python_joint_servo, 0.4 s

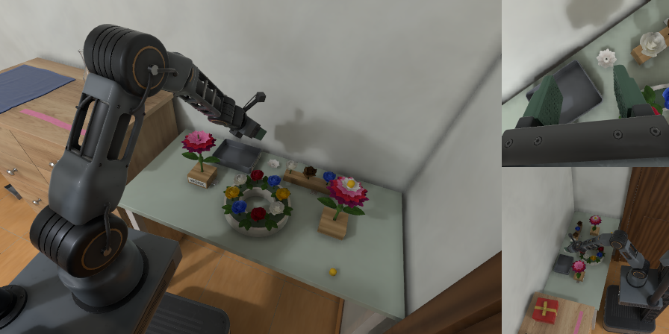R joints 14 31 106 -103 13 -63, 613 -183 195, 62 -39 -68, -55 -84 -2, 62. Torso joints 511. Camera -111 -340 720, 71 16 -69, 26 -96 5
arm.servo_j([0.247, 0.545, 1.846, -1.794, 0.231, -1.098])
arm.gripper.move(0.062)
torso.move(0.511)

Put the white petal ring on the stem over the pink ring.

arm.servo_j([0.343, 0.805, 1.597, -1.941, 0.137, -1.061])
